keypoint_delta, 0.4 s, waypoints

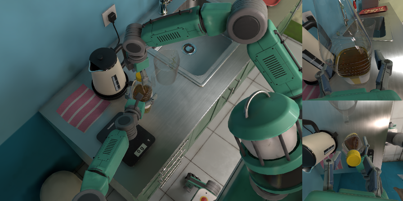R -66 913 577, 0 100 0, 54 0 -84, 60. L -63 1049 577, 24 38 89, 96 0 -26, 102. Base. Camera 1182, -2 89 46, 100 2 0

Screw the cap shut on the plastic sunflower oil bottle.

R509459499499499500500499501 L487482459502498498503498500 B500500500
